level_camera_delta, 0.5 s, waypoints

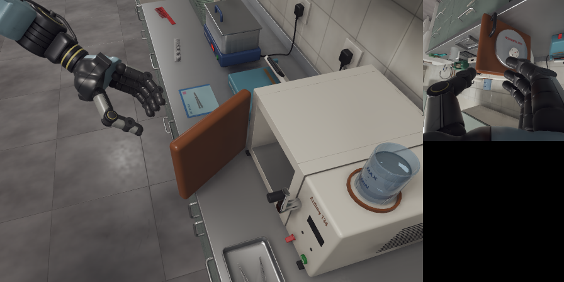R -168 496 506, 74 60 -30, 34 5 94, 59, tips 0 -49 176, 30 33 178, 0 33 178, -30 33 178. Camera 757, -2 77 64, 100 2 0

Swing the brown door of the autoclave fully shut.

R546549481499509482482t500516498i500493499m500493499r500493499
